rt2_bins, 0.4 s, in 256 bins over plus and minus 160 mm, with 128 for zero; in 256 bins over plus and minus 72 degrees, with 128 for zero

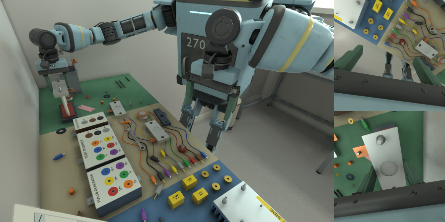R 533 -480 154, 0 0 -100, 94 -34 0, 56. L 393 180 268, 0 0 -100, 0 -100 0, 110. Base. Camera 791 340 529, -66 -50 -56, -63 78 4

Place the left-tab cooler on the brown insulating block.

0 128 128 124 128 128 128 149 128 128 128 128 128 128 0 128 128 128
